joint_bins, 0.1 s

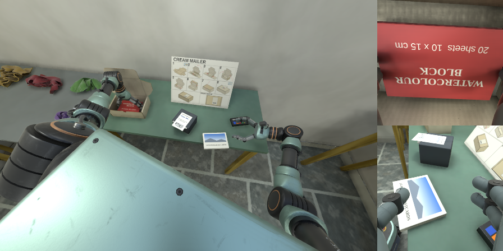R joints 28 2 60 71 -95 -12, 543 -35 124, -9 93 -34, 98 14 12, 79, tips 0 -48 146, 12 48 146, -12 48 147. L joints 25 49 43 43 -82 -101, 436 669 34, 0 0 -100, -38 92 0, 126, tips 0 82 141, 12 -80 143, -12 -80 143. Torso joints 766. Base. Head 28 58. Camera 115 35 713, 46 25 -85, 47 -88 0

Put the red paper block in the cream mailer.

128 128 128 128 128 128 161 128 128 128 128 128 128 128 128 128 131 126 122 126 131 125 255 128 128 128 128 128 128 128 128 128 128 128 128 128 128 128
